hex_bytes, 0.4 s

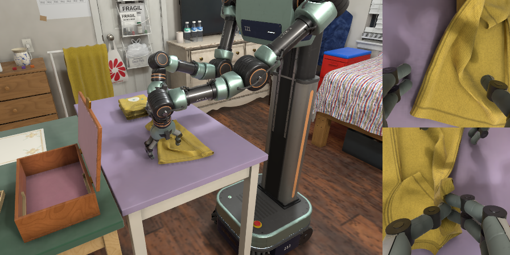R -153 476 1016, -5 90 -44, -86 -26 -44, 0, tips 0 -2 141, 12 7 145, -12 7 145. L -116 532 866, -5 92 39, 88 -14 45, 92, tips 0 55 146, 12 -54 147, -12 -54 147. Base. Camera 563, -1 46 89, 100 3 0

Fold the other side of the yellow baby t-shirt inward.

7D97E57AB81C7F6808FFF80080080080080080080080080080080080080080080043E800800800800800800800800800800800800
